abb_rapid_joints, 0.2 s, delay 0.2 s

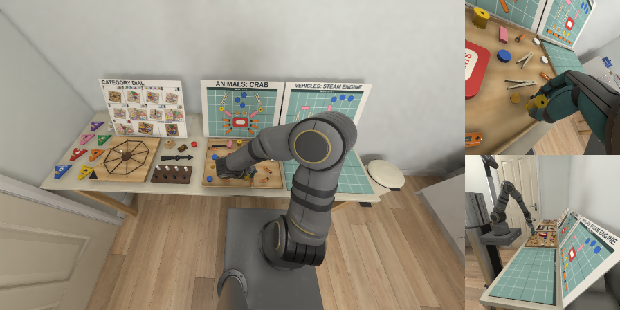R joints 6 25 51 136 -66 64 153, 329 112 59, 0 0 -100, 52 -85 0, 21, tips 13 22 105, 18 55 105, 3 57 105. Torso joints 481. Base. Camera 10 162 701, 56 2 -83, 4 -100 0
MoveAbsJ [5.8,24.7,51.3,135.9,-65.8,63.9,153.1], vmax, fine, tool0;
g_MoveTo 21.4;
Set_thumb [12.6,21.9,104.7];
Set_index [18.2,55.2,105.5];
Set_middle [3.4,56.6,105.2];
Set_torso [480.9];
Set_base [0.0,0.0,0.0];

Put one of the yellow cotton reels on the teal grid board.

MoveAbsJ [24.6,14.8,47.6,139.1,-70.6,51.2,136.8], vmax, fine, tool0;
g_MoveTo 6.6;
Set_thumb [13.6,34.1,101.6];
Set_index [17.2,47.2,103.5];
Set_middle [3.3,52.6,104.2];
